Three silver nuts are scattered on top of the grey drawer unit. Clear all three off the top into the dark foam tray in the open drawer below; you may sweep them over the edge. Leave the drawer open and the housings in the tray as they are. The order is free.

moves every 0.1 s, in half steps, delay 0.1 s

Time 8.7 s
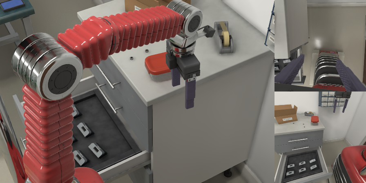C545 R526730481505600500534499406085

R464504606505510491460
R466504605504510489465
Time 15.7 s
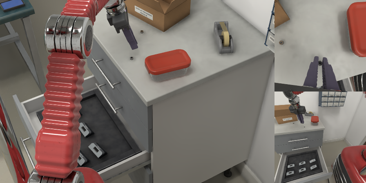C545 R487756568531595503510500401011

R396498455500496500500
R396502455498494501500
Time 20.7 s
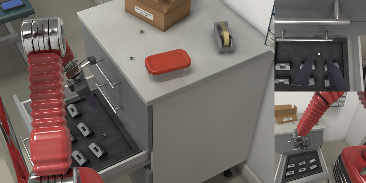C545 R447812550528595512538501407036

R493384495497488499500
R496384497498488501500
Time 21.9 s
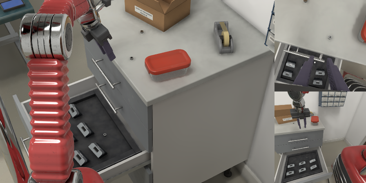C545 R469756557524595518560500420036

R593522533
R565528524
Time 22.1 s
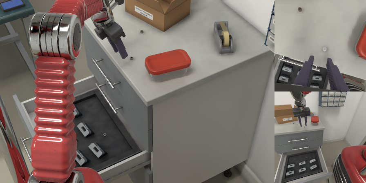C545 R479758560524595518561500421036

R538528515
R514516506
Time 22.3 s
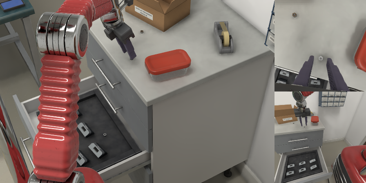C545 R485761563524595518561500421036

hold
hold
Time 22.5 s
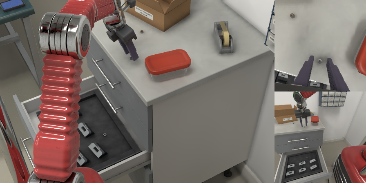C545 R486763563524595518561500421036

R501502502
R504508505500500500486
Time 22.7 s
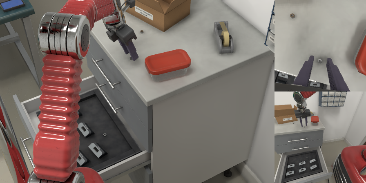C545 R486763563525595518561500421036

R504512505
R504512503
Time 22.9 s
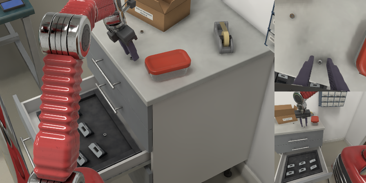C545 R487764564525595518561500421036

R503508501
hold
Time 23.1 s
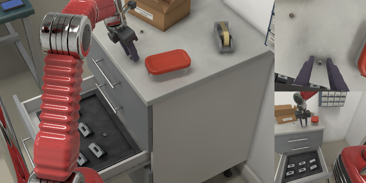C545 R487765564525595518561500421031

hold
R498498501502500499478
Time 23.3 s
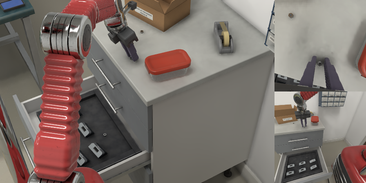C545 R487765564525595518561500421022

hold
R500496500500500500500
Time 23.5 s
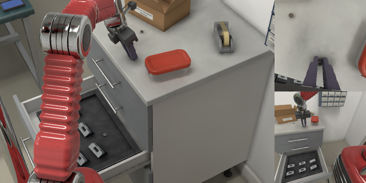C545 R487766564525595519561500421012

R500496500
R499496498
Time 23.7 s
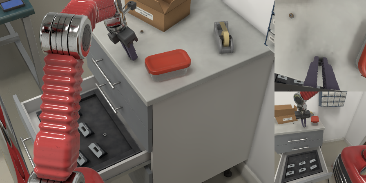C545 R487765564525595519561500421011

R496488497
R494476496
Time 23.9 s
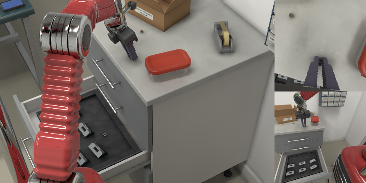C545 R487765564525595519561500421011

R490464494
R489462492
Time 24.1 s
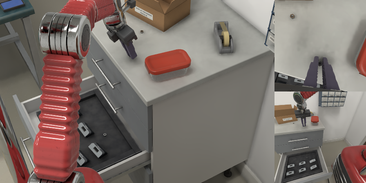C545 R486762564525595519561500421011

R493472495
hold
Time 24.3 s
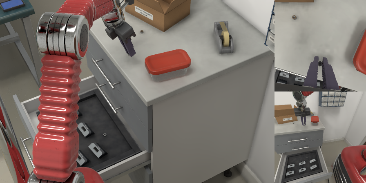C545 R485759563525595519561500421011

hold
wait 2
R488492494
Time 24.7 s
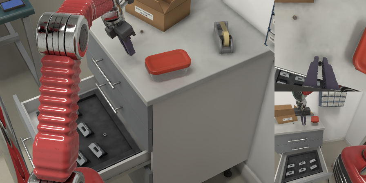C545 R485758563525595519561500421011

R471484485
R441482475500502500500
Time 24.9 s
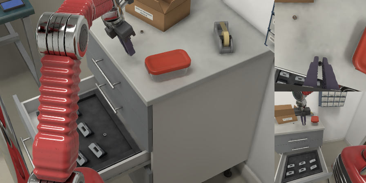C545 R485758562525595519561500421011

R419486466
R405492459500504500500
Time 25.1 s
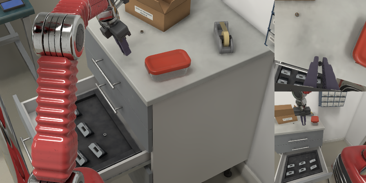C545 R480756560525595519560500420011

R400500459
R400520464499504503500
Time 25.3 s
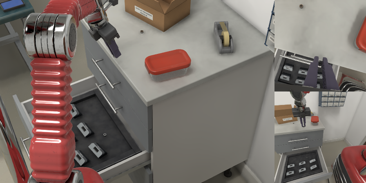C545 R470755556526595519559500420011

R407540469499506503500
R424566481
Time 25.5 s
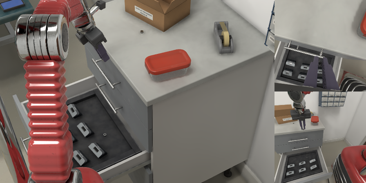C545 R460757552526595519558500419011

R439584494498504501500
R458600505498506501500
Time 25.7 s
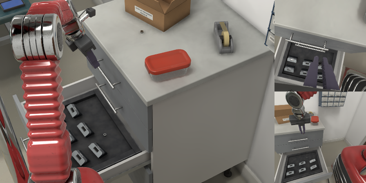C545 R451763549526595518557500418011

R470604512501506502500
R482606518501504502500
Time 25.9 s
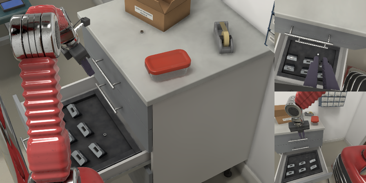C545 R447774549526595516555499416011

R487604519501504502500
R493604521500504500500
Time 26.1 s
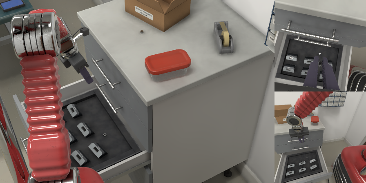C545 R445785551526595516553499415011

R495606522502504499500
R496606524502504499500
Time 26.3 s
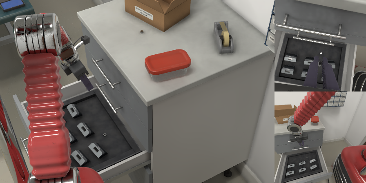C545 R444796553526595515552499415011

R497606521
R498604523501502502500
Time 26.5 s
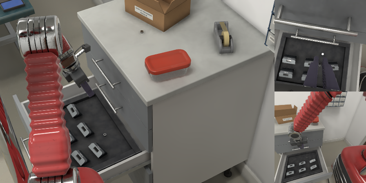C545 R443807556527595515551499414011

R500606522501502502500
R501606521
